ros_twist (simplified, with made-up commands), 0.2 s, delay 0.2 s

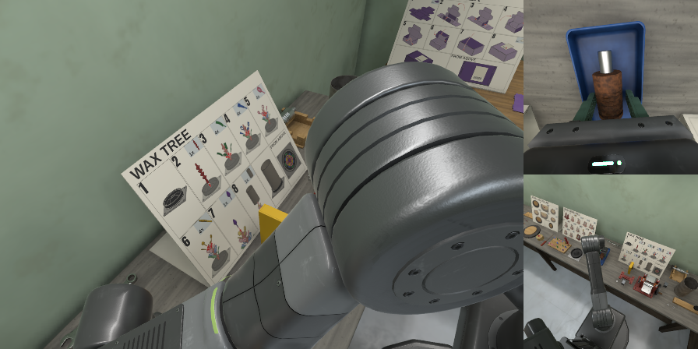R 568 328 22, 0 0 -100, -12 99 0, 54. Camera 326 355 626, 42 -59 -69, -84 -54 -5

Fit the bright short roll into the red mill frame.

twist: {linear: {x: -0.003, y: 0.000, z: 0.066}, angular: {x: -0.01, y: 0.01, z: 0.00}}
gripper: {position: 0.054}
